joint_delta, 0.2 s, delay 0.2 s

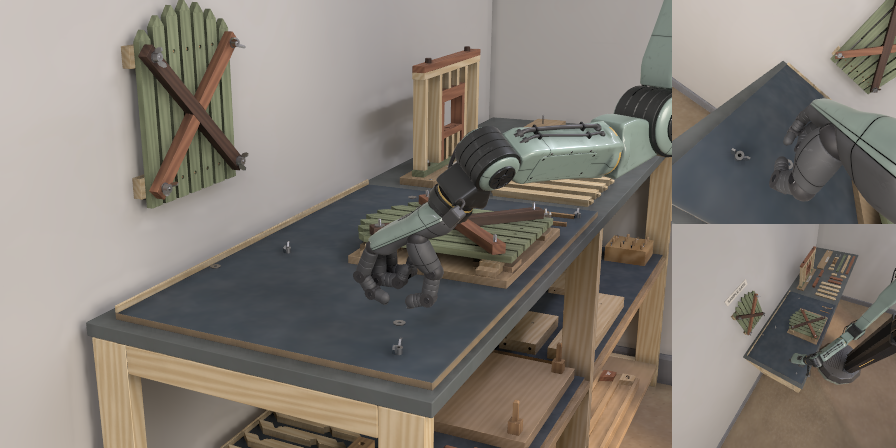R joints -60 17 78 -33 -77 63, 456 444 59, 0 0 -100, 100 -2 0, 12, tips 22 34 129, 24 78 131, 7 52 89, -13 48 80. Torso joints 801. Base. Camera -33 1626 580, 43 -86 -29, -90 -44 -2

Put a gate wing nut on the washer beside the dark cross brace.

R455546409488515563501t500500500i500500500m500500500r500500500
